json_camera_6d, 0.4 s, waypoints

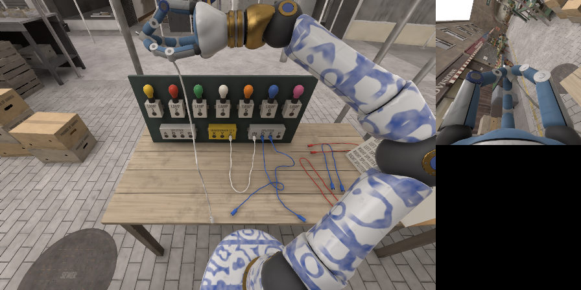R -130 -213 330, -100 6 6, 8 70 71, 12, tips 0 -11 145, 14 6 146, -14 6 146. Base. Head 0 46. Camera 775, 0 -70 -72
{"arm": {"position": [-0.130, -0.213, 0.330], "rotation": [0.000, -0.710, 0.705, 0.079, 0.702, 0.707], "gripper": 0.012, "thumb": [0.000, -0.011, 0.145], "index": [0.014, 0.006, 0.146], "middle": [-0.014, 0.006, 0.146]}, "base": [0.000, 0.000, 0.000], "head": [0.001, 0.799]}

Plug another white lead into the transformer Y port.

{"arm": {"position": [-0.129, -0.210, 0.333], "rotation": [-0.001, -0.710, 0.704, 0.078, 0.702, 0.708], "gripper": 0.000, "thumb": [0.000, -0.011, 0.145], "index": [0.008, 0.005, 0.144], "middle": [-0.008, 0.004, 0.143]}, "base": [0.000, 0.000, 0.000], "head": [0.001, 0.799]}
